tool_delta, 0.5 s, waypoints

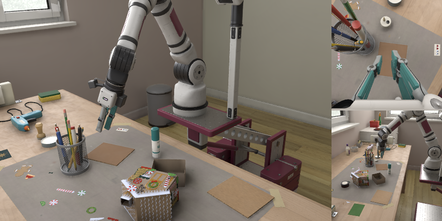R -230 423 935, -38 92 11, 31 1 95, 22. Camera 546, -1 37 93, 100 4 0

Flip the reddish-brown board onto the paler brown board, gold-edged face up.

R476520546496454512500
